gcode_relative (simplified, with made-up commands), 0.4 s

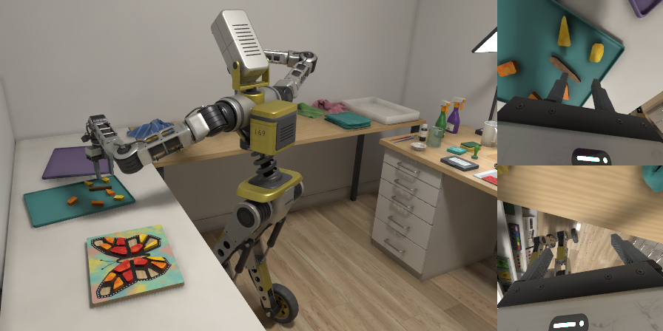R 321 -338 257, 0 0 -100, 0 -100 0, 110. L 474 379 64, 0 0 -100, -11 -99 0, 45. Base. Camera -872 1253 750, 54 -74 -39, -80 -60 1

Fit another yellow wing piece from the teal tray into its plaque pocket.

T2 G91 G1 X38.0 Y-23.7 Z-12.1 A-0.4 B0.2 C2.3 S44.6
